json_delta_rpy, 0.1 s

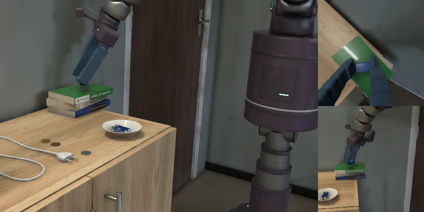R 598 -531 912, 24 -42 -88, -61 -77 20, 43. Camera 1605 310 1200, -84 -45 -28, -49 87 5

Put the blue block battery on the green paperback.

{"arm": {"position": {"x": -0.6, "y": -1.1, "z": -3.6}, "rotation": {"roll": 0.0, "pitch": 0.0, "yaw": -0.1}, "grip": 0.29}}
